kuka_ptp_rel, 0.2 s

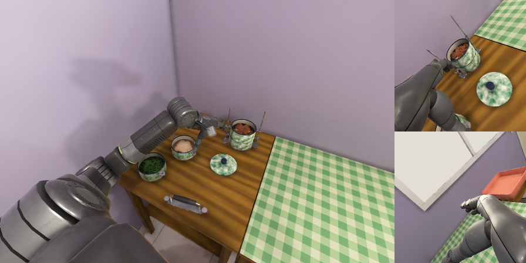R joints -3 37 68 140 72 -82 77, 321 -426 1224, 77 59 -26, 62 -79 5, 96, tips 15 -12 123, 21 106 124, 4 106 125, -13 107 122, -28 104 102. L joints 20 45 -9 112 42 -78 15, 477 323 940, 5 0 -100, -99 13 -5, 96, tips 15 34 109, 21 -128 109, 4 -129 110, -13 -129 106, -29 -121 88. Torso joints 341. Base. Head 38 42. Camera 62 52 1439, 58 46 -67, 62 -78 -1

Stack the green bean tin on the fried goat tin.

L: PTP_REL {A1 -10.91, A2 4.62, A3 8.13, A4 3.33, A5 3.71, A6 4.20, A7 -1.12}
